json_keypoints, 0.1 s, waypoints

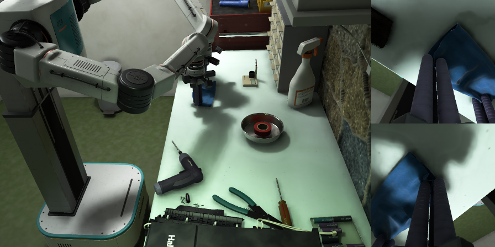R 576 51 14, -1 -6 -100, -10 -99 6, 9. L 585 210 32, -12 7 -99, 80 -58 -14, 9. Camera 690 -1130 808, -12 79 -61, 99 9 -7
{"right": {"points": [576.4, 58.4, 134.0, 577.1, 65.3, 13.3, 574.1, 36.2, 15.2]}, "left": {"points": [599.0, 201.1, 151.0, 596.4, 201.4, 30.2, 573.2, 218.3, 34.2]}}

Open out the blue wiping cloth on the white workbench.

{"right": {"points": [577.5, 58.5, 139.6, 578.4, 63.3, 19.1, 575.8, 38.8, 20.6]}, "left": {"points": [600.3, 200.6, 150.9, 594.5, 202.8, 30.4, 575.2, 216.9, 34.0]}}
